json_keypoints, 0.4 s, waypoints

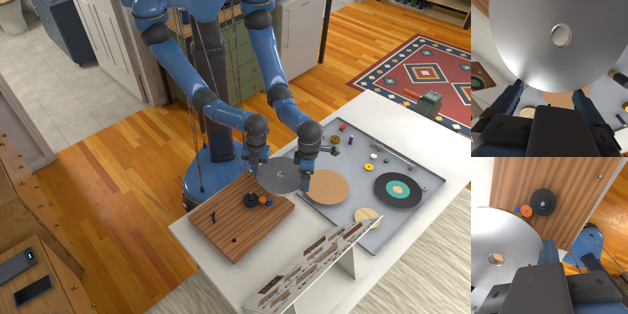R 641 83 143, 3 -5 -100, -39 -92 4, 0. L 712 256 147, 1 3 -100, -92 38 0, 94. Base. Camera 1450 -61 1109, -68 6 -73, 16 99 -6
{"right": {"points": [638.0, 89.3, 262.4, 645.2, 92.5, 142.2, 637.4, 74.1, 143.0]}, "left": {"points": [711.3, 253.1, 267.3, 659.6, 278.1, 147.5, 765.1, 234.8, 147.3]}, "base": [0.0, 0.0, 0.000]}

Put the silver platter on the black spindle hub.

{"right": {"points": [635.5, 96.4, 269.6, 645.2, 103.2, 149.8, 637.4, 84.8, 149.8]}, "left": {"points": [707.0, 248.0, 270.0, 654.6, 270.0, 150.0, 759.5, 225.5, 150.1]}, "base": [1.1, 50.2, -0.152]}
